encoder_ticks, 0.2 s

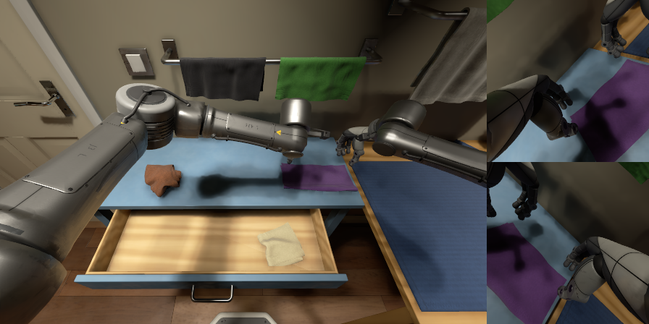R joints 41 72 -51 112 57 -60 41, 636 -365 894, -12 -2 -99, 97 19 -12, 42, tips 14 22 134, 25 80 135, 7 80 135, -11 81 131. L joints 86 14 -90 85 55 -67 84, 648 -173 892, -13 3 -99, -96 26 13, 39, tips 14 -24 134, 25 -78 135, 7 -79 135, -11 -79 132. Torso joints 714. Base. Head 0 47. Camera 137 -3 1412, 68 0 -73, 0 -100 0
2518,2862,1473,3319,2698,1365,2519,42,14,22,134,25,80,135,7,80,135,-11,81,131,3023,2204,1028,3011,2676,1290,3003,39,14,-24,134,25,-78,135,7,-79,135,-11,-79,132,714,0,0,2048,2048,2583

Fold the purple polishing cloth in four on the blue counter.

2486,2912,1489,3363,2701,1423,2501,44,14,20,134,25,81,135,7,81,135,-11,82,131,3022,2231,1025,3069,2635,1300,3010,43,13,-21,134,25,-81,135,7,-80,135,-11,-82,132,714,0,0,2048,2046,2583
